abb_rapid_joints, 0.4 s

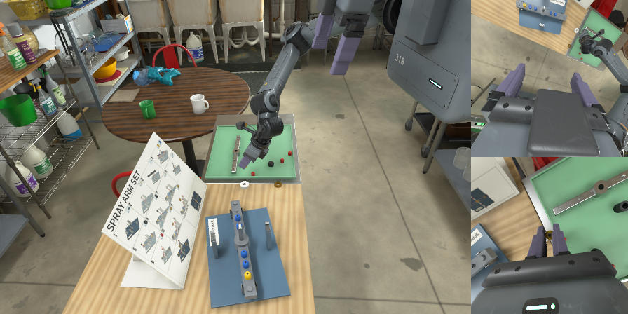R joints 47 51 -86 102 -45 -59 -32, 461 -295 942, 45 -24 -86, -48 -88 -1, 17. L joints 150 25 -97 127 -62 43 -155, 306 25 1454, 15 -13 -98, 1 -99 13, 94. Torso joints 625. Base. Camera 538 587 1687, -4 -78 -63, -99 12 -8
T_ROB_R: MoveAbsJ [47.4,51.2,-86.4,102.2,-44.9,-58.5,-32.2], vmax, fine, tool0;
T_ROB_R: g_MoveTo 16.5;
T_ROB_L: MoveAbsJ [149.7,24.9,-97.0,126.5,-62.2,43.0,-155.1], vmax, fine, tool0;
T_ROB_L: g_MoveTo 94.0;
Set_torso [625.3];
Set_base [0.0,0.0,0.0];

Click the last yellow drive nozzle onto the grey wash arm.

T_ROB_R: MoveAbsJ [50.8,40.5,-87.4,98.9,-46.3,-57.8,-40.6], vmax, fine, tool0;
T_ROB_R: g_MoveTo 0.4;
Set_base [0.0,-0.1,0.0];
